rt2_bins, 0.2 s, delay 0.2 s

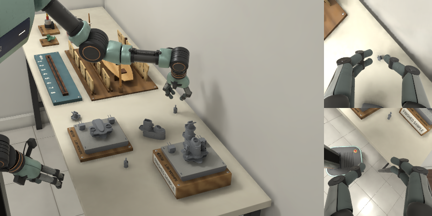R 300 -201 139, 25 55 -79, 97 -11 23, 57, tips 0 -38 145, 12 37 147, -12 37 147. L 530 488 80, -12 42 -90, 98 -11 -18, 25, tips 0 22 145, 12 -20 146, -12 -20 146. Base. Camera 880 -1172 1041, -21 83 -52, 97 25 1

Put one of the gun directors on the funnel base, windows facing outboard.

0 128 128 128 128 128 128 139 128 128 128 128 128 128 128 128 128 128 128 109 128 128 128 185 128 128 128 128 128 128 128 128 128 128 128 128
